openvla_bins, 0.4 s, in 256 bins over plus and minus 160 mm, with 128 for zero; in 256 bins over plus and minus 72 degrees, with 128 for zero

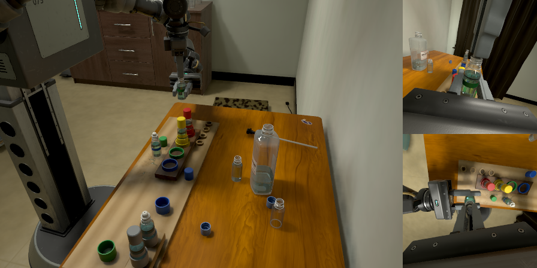R -69 -202 979, 2 83 55, 9 55 -83, 11. L -70 -138 999, -14 55 -83, -99 -7 12, 28. Base. Camera 590, -2 -84 -55

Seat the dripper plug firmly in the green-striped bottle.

128 125 126 128 128 128 63 128 128 128 128 128 128 44 128 128 128
